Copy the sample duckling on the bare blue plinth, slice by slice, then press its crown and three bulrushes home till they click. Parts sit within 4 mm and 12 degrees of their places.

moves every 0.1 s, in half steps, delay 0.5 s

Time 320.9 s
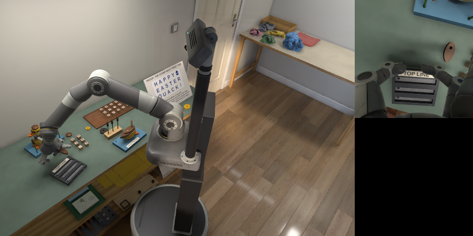C542 R345824507480598509544500590033t500471658i530625657m500527660r470623659e429688513

Rr500500499
Rr500492507
Rr500487510
Rr500488509
Rr500489508
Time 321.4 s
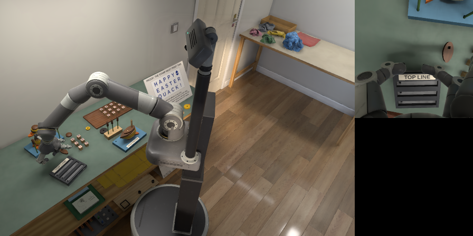C542 R344825508481598511550500587033t500471658i530625657m500527660r470623659e428689512

Rr500491506
Rr500495503
Rr500498501
Rr500502499
Rr500506496
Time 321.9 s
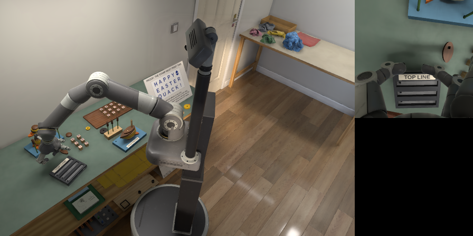C542 R344825508481598511550500587033t500471658i530625657m500527660r470610669e428689512

Rr500506496
hold
Rr500505497
hold
R497500500r500505497
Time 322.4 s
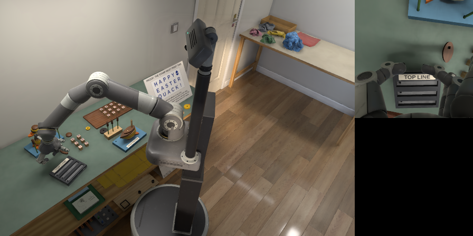C542 R344825508481598511550500587033t500471658i530625657m500527660r470601674e428689512

Rr500501499
hold
Rr500497501
Rr500494503
Rr500492504
R494502506r500491504
R485504516r500493503
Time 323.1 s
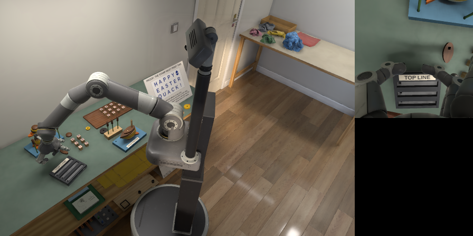C542 R343825508481598511550500587033t500471658i530625657m500527660r470607671e428690512

R474510528r500494502
R463516536r500495502
R460520539
R464524535e487546526
R474522528
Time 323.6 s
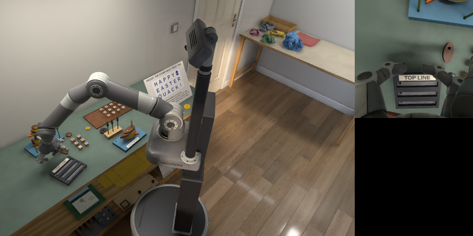C542 R343825508481598511550500587033t500471658i530625657m500527660r470598675e428690512

R482518519
R488520513
R494528506
R499526501
R501514499
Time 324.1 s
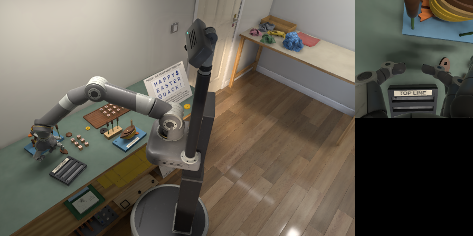C542 R334829517481598511550500587033t500471658i530625657m500527660r470591678e424701517

Rr500495502
Rr500492503
Rr500490503
R500510489r500489504
R492510468r500488504
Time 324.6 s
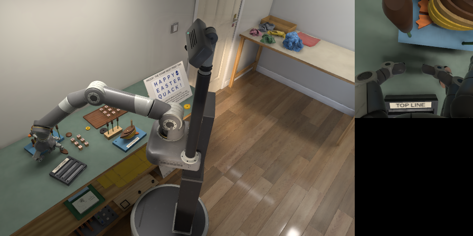C542 R331835520482598511550499587033t500471658i530625657m500527660r470593677e422708518

R489510451
R487510444r500488505
R487510444496500504500
R486512445
R486502451r500501500
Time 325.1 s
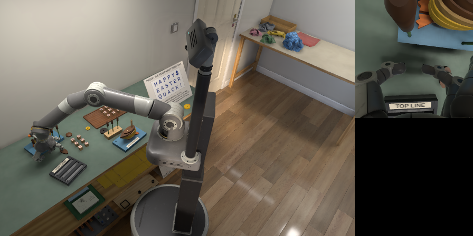C542 R331835520482598513550498587033t500471658i530625657m500527660r470593677e422709517

R487504449r500503499
R487504449r500506498
R486502451r500505497
R489498459r500501499
R494496480r500500499
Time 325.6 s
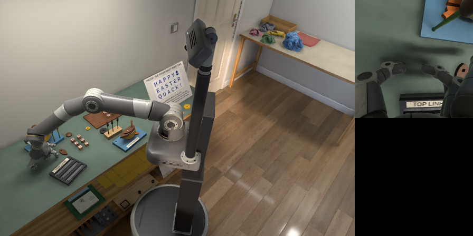C542 R327836506482598512549498587033t500471658i530625657m500527660r470588679e421713509

R498486496r500495501
R499474501r500496502e502480510
R500464500e502474513
R501464501e502474507
R500470500
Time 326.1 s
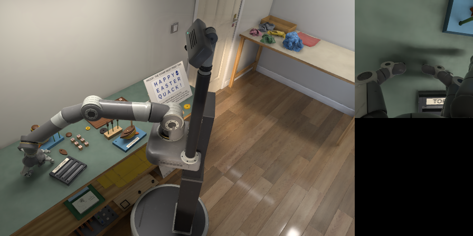C542 R324837494481598511549499587033t500471658i530625657m500527660r470594676e420718502

hold
hold
hold
hold
R510492510498500493500r500527485
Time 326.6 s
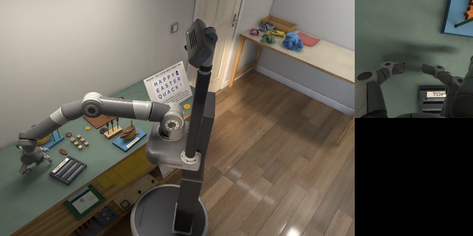C542 R324830493481597511549500587033t500471658i530625657m500527660r470590678e421713503

R522488521495500487500r500534480
R532490533491500483500
R542498540491500480500r500514489
R546502544494502480500
R548506543494502483500
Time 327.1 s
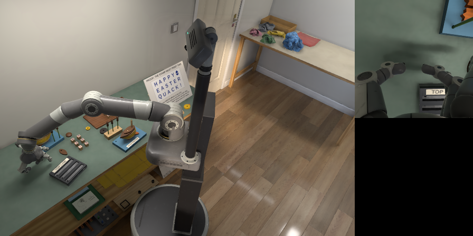C542 R324828493481598511549500587033t500471658i530625657m500527660r470590678e421711503

R542506537494500489500
R533506532
R523504519500500497500
R514502511500500497500
R507502507
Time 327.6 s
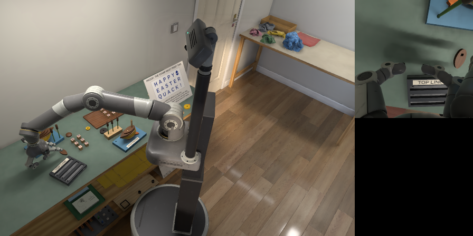C542 R334827502496600505550498587033t500471658i530625657m500527660r470624658e421709511

hold
hold
hold
Ri500494505
Ri500487510
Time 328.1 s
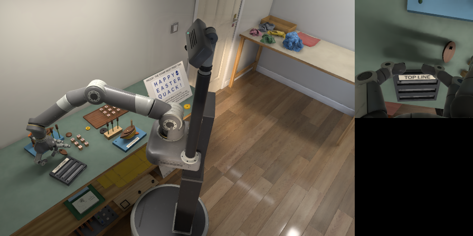C542 R342828509501600503549497587033t500471658i530625657m500527660r470624657e423704518

Ri500487510
Ri500486509
Ri500486509
Ri500486508
Ri500487507
Ri500488506
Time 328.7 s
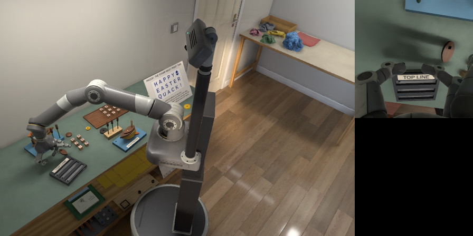C542 R342828509501600503549497587033t500471658i530620661m500527660r470624657e423704518

hold
hold
R509502503500492500500
R517506505497484500500
R521510507496480502500
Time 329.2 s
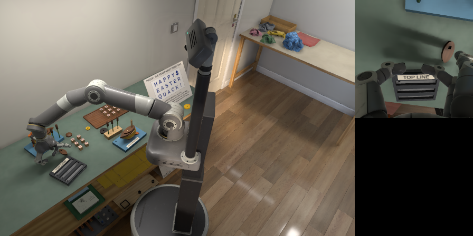C542 R342828509501600503549497587033t500471658i530598674m500527660r470624657e423705518

R524516506496478502500
R521522507497480500500
R516526504500486500500
R509530503500492500500
R504530501
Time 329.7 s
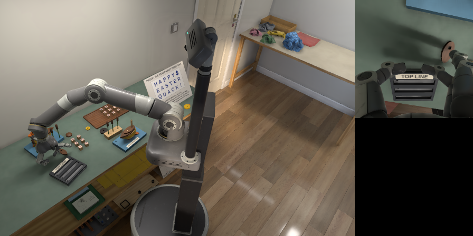C542 R344829510501600502544498590033t500471658i530591678m500527660r470624657e423703519

R499518501
hold
Ri500497501
Ri500495501
Ri500494502
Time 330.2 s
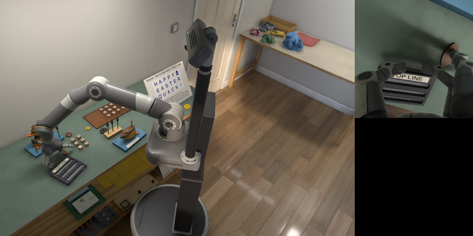C542 R349835511500600500530500595033t500471658i530591678m500527660r470624657e424703523

R500508497i500493502
R497508492i500493503
R493510485i500492504
R490508479i500494504e496518504
R488508472i500493504e496518502
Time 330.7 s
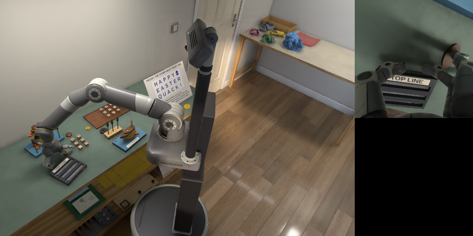C542 R348837511500600502530498595033t500471658i530592677m500527660r470624657e423704521

R486508465i500489505
R483508459i500484506
R483510457i500485506
R482508458
R481502462
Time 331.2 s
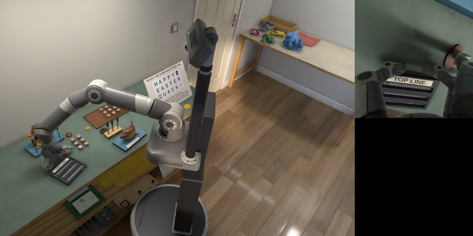C542 R347837509500600503530497595033t500471658i530596676m500527660r470624657e423706520

R482502461
R482502458
R482502458
R482502458
R481504459
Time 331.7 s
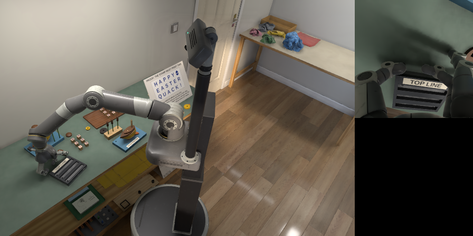C542 R342838499501600502530498595033t500471658i530588679m500527660r470625657e421712514

R479504458
R482504458
R483502459
R488500475
R496496490
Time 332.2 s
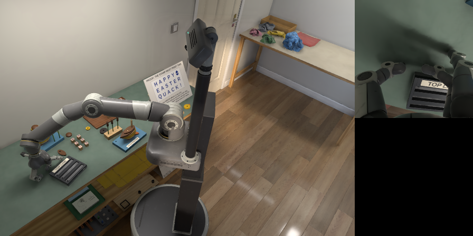C542 R338838488501600501530499595033t500471658i530588680m500527660r470625657e420719506

R499482499
R500470500
R499462501
R500464500
R500478500
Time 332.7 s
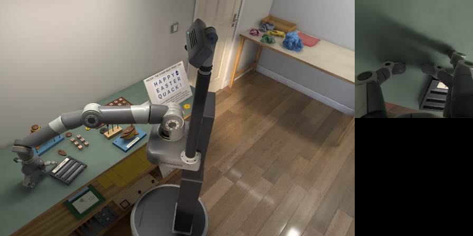C542 R333838478501600501530498595033t500471658i530588680m500527660r470625657e420728499

hold
R500500500
hold
R501498501500498500500i500533482
R514492505500488500500
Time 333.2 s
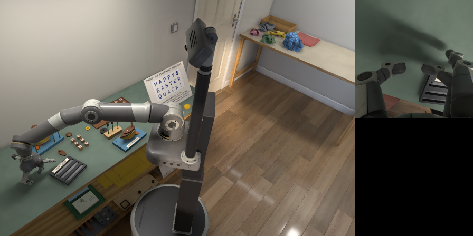C542 R333831478500600500530500596033t500471658i530583681m500527660r470625657e420721500

R526484511500474500500i500527485e505450527
R537484516500462500500i500516489
R544490523500454500500i500510492
R549496524501446499500i500508493
R552498527501442499500i500505496
